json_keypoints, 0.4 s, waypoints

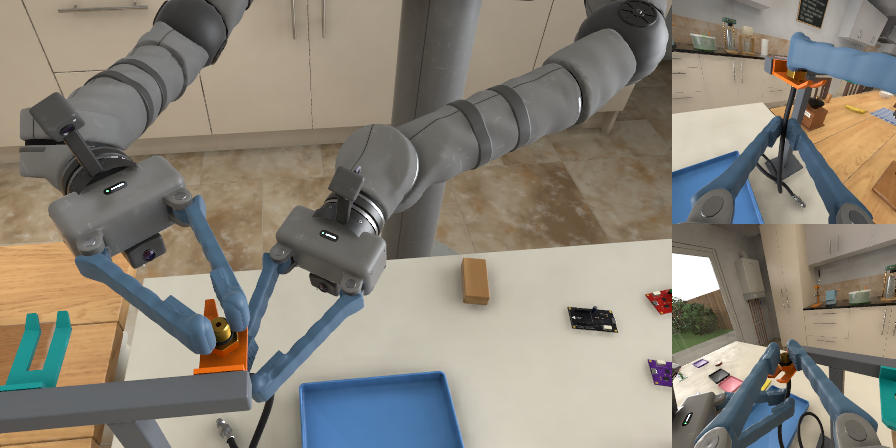R 841 -143 312, 63 77 0, 77 -63 0, 11. L 831 -133 212, 93 -33 -17, -33 -94 0, 5. Camera 1029 -25 622, -68 -12 -72, -17 99 0
{"right": {"points": [764.6, -235.7, 312.6, 828.5, -133.0, 312.3, 852.8, -152.8, 312.4]}, "left": {"points": [719.2, -93.3, 233.0, 826.3, -144.7, 212.2, 834.8, -120.7, 212.3]}}

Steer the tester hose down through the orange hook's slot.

{"right": {"points": [764.5, -235.8, 308.4, 832.9, -136.6, 308.2, 848.4, -149.3, 308.3]}, "left": {"points": [719.3, -93.1, 228.8, 827.2, -142.2, 207.9, 834.0, -123.2, 207.8]}}
